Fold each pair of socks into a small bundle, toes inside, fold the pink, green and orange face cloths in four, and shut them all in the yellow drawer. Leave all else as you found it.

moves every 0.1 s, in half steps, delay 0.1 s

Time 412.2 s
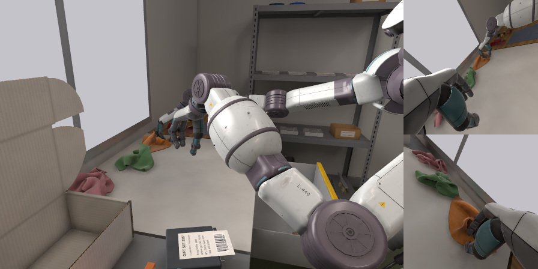C519 R459616571494600499404494473007t522547651i530573653m506576653e596564560 L490579450493599508566510425046t522476653i530409654m506408654e563581341

Rm500495498
R496506499t501514495i499489496m500496499
R496506499m500496499
Ri499488496
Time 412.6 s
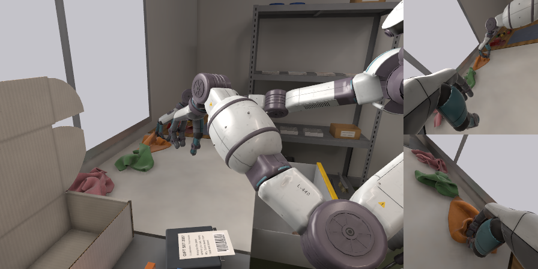C519 R458616571494600499404494473000t522553649i530570652m506572652e595564559 L490579450493599508566510425046t522476653i530409654m506408654e563581341

R496506499t502515495i500487496m500495499
Rt502515494
R496506499t502516494i500486495m501495499
Rt502517493m501495498
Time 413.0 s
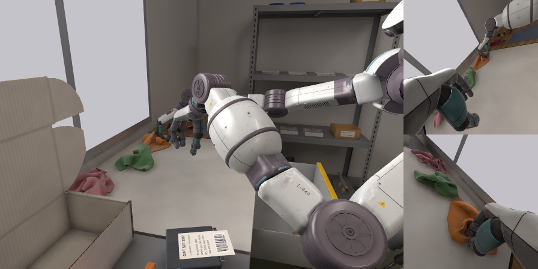C519 R458616571494600499404494473000t523553650i530569653m505570653e594563558 L490579450493599508566510425046t522476653i530409654m506408654e563581341

Ri499486495m501495498
Rm500494498
hold
Rt502518493i500486494
Ri500485494
hold
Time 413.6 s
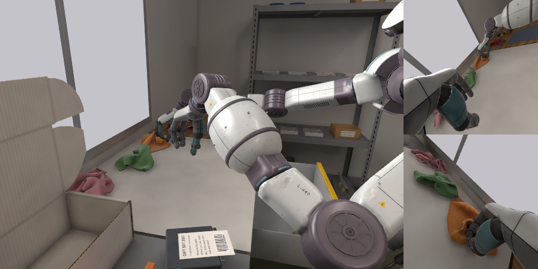C519 R457616571494600499404494473000t523553651i530568653m506569653e594563558 L490579450493599508566510425046t522476653i530409654m506408654e563581341

Rt502519492m501494498
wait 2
R501500502
R502492501
R504484501
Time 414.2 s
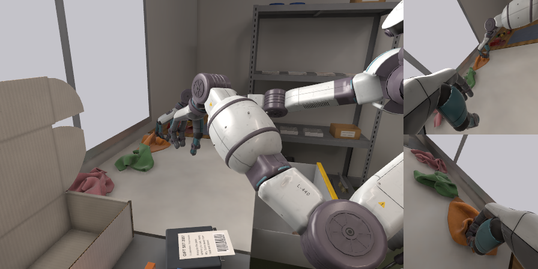C519 R457616571494600499404494473000t522555650i530566653m506568653e594563559 L490579450494599508566510425046t522476653i530409654m506408654e563581341

R507478502
R511476501e512492522
R513476501
R516478500
